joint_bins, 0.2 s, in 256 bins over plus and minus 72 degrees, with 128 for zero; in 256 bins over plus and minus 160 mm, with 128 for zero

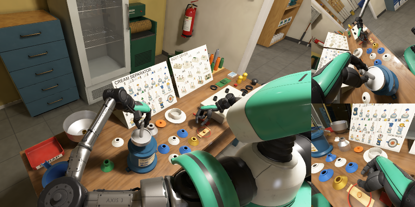R joints 83 54 -99 77 145 -45 -33, 545 -174 795, -37 53 -76, 82 57 0, 7, tips 15 31 124, 15 63 125, 6 43 75, -10 40 66, -22 40 59. L joints 82 77 -61 116 112 -71 -33, 449 220 999, -1 0 -100, -34 94 0, 10, tips 15 -33 124, 24 -57 126, 6 -59 125, -10 -42 56, -22 -42 51. Torso joints 218. Camera -80 401 1586, 70 -31 -64, -36 -93 6

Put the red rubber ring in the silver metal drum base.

128 128 128 128 128 128 128 20 128 128 128 128 128 128 128 128 128 128 128 128 128 128 128 127 126 127 127 126 129 128 0 128 128 128 128 128 128 128 128 128 128 128 128 128 128 128 128
